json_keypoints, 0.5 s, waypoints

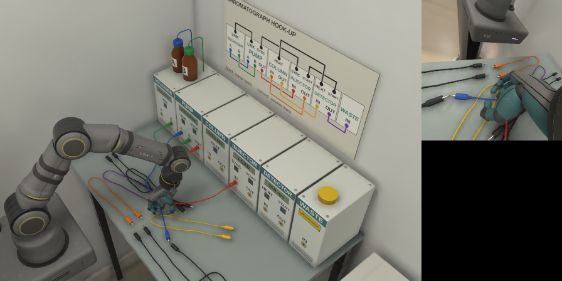R 408 -123 45, 2 -39 -92, -61 73 -32, 10, tips 15 23 91, 15 55 92, 5 37 62. Base. Camera 21 -898 1163, 44 59 -68, 79 -61 -1
{"arm": {"points": [406.2, -77.0, 155.8, 417.4, -134.4, 49.9, 399.3, -112.6, 40.4], "thumb": [14.6, 23.4, 90.7], "index": [14.9, 55.3, 91.8], "middle": [5.4, 36.5, 62.2]}, "base": [0.0, 0.0, 0.000]}

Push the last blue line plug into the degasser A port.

{"arm": {"points": [416.3, -90.2, 125.4, 410.6, -147.5, 19.0, 383.0, -135.7, 18.4], "thumb": [14.6, 23.2, 90.8], "index": [14.9, 55.5, 91.8], "middle": [5.4, 36.6, 62.3]}, "base": [0.0, 0.1, 0.000]}
